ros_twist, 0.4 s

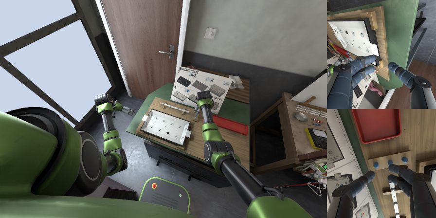R 716 -75 915, -1 4 -100, -98 20 2, 26, tips 0 -22 146, 12 22 147, -12 19 146. L 508 399 958, 25 -63 -74, 29 78 -56, 26, tips 0 22 145, 12 -21 147, -12 -21 147. Base. Camera 104 23 1710, 55 17 -82, 29 -96 0

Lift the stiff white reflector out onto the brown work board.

right_twist: {linear: {x: -0.084, y: 0.005, z: 0.018}, angular: {x: 0.21, y: 0.09, z: -0.66}}
right_gripper: {position: 0.025}
right_thumb: {thumb_x: 0.000, thumb_y: 0.000, thumb_z: 0.000}
right_index: {index_x: 0.000, index_y: -0.003, index_z: -0.001}
right_middle: {middle_x: 0.000, middle_y: 0.000, middle_z: 0.000}
left_twist: {linear: {x: 0.019, y: -0.048, z: -0.027}, angular: {x: 0.01, y: 0.24, z: 0.00}}
left_gripper: {position: 0.026}
left_thumb: {thumb_x: 0.000, thumb_y: 0.000, thumb_z: 0.000}
left_index: {index_x: 0.000, index_y: 0.000, index_z: 0.000}
left_middle: {middle_x: 0.000, middle_y: 0.000, middle_z: 0.000}
cmd_vel: {linear: {x: 0.000, y: 0.000}, angular: {z: 0.000}}
